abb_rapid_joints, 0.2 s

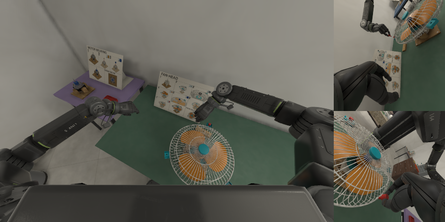R joints 67 51 -87 90 120 -72 -120, 450 -172 257, 17 27 -95, -77 63 4, 4, tips 13 27 104, 14 49 105, 5 38 52, -9 35 47, -18 35 43. L joints 26 59 -42 114 -107 46 135, 477 188 272, 34 -2 -94, -24 96 -11, 18, tips 12 -18 104, 13 -60 105, 5 -37 62, -8 -34 55, -18 -33 50. Torso joints 869. Base. Head 0 54. Camera 127 0 789, 58 0 -81, 0 -100 0
T_ROB_R: MoveAbsJ [67.2,51.1,-87.0,89.8,120.2,-71.7,-119.6], vmax, fine, tool0;
T_ROB_R: g_MoveTo 3.7;
T_ROB_R: Set_thumb [13.0,27.3,104.1];
T_ROB_R: Set_index [14.0,49.2,105.4];
T_ROB_R: Set_middle [5.2,38.0,52.5];
T_ROB_R: Set_ring [-8.6,35.5,47.2];
T_ROB_R: Set_little [-18.4,35.1,42.6];
T_ROB_L: MoveAbsJ [26.3,58.9,-42.1,114.1,-106.8,45.9,135.1], vmax, fine, tool0;
T_ROB_L: g_MoveTo 18.0;
T_ROB_L: Set_thumb [12.4,-17.9,104.2];
T_ROB_L: Set_index [13.1,-60.5,105.2];
T_ROB_L: Set_middle [5.1,-36.6,62.2];
T_ROB_L: Set_ring [-8.4,-34.1,55.2];
T_ROB_L: Set_little [-18.0,-32.8,50.2];
Set_torso [868.5];
Set_base [0.0,0.0,0.0];
Set_head [0.1,54.4];

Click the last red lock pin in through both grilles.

T_ROB_R: MoveAbsJ [68.2,45.6,-88.5,97.5,117.6,-72.4,-116.0], vmax, fine, tool0;
T_ROB_R: g_MoveTo 0.3;
T_ROB_R: Set_thumb [14.6,38.2,100.3];
T_ROB_R: Set_index [15.6,38.3,101.9];
T_ROB_R: Set_middle [5.2,38.0,52.4];
T_ROB_R: Set_ring [-8.6,36.3,47.2];
T_ROB_R: Set_little [-18.1,35.1,42.5];
T_ROB_L: MoveAbsJ [26.3,58.9,-42.0,114.1,-106.7,45.9,135.1], vmax, fine, tool0;
T_ROB_L: g_MoveTo 17.9;
T_ROB_L: Set_thumb [12.2,-18.0,104.2];
T_ROB_L: Set_index [13.1,-60.3,105.1];
T_ROB_L: Set_middle [4.9,-36.9,61.6];
T_ROB_L: Set_ring [-8.4,-34.0,54.9];
T_ROB_L: Set_little [-17.9,-32.8,50.5];
Set_head [0.2,54.4];
